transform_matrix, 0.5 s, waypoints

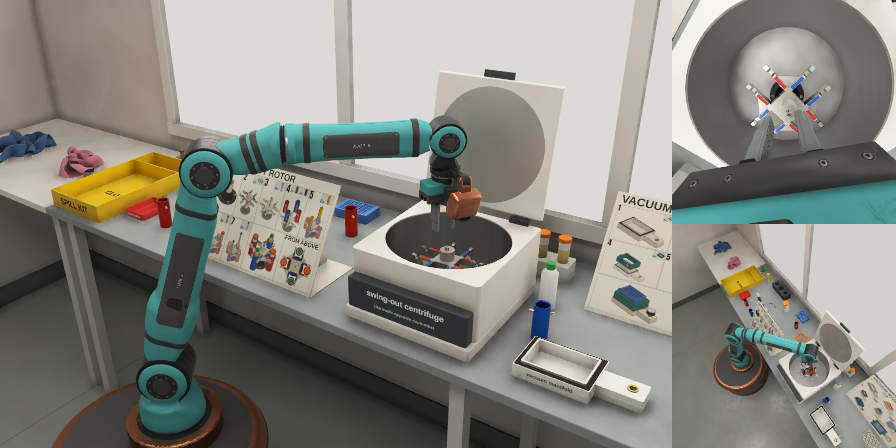R 607 -476 1032, 1 0 -100, 93 -36 1, 30. Base. Camera -587 -1414 1773, 60 67 -44, 73 -68 -3
matrix: 0.357 0.934 0.006 0.607 0.934 -0.357 0.000 -0.476 0.002 0.006 -1.000 1.032; gripper: 0.030
base: 0.000 0.000 0.000

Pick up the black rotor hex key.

matrix: 0.017 1.000 -0.002 0.642 1.000 -0.017 0.005 -0.267 0.005 -0.002 -1.000 1.040
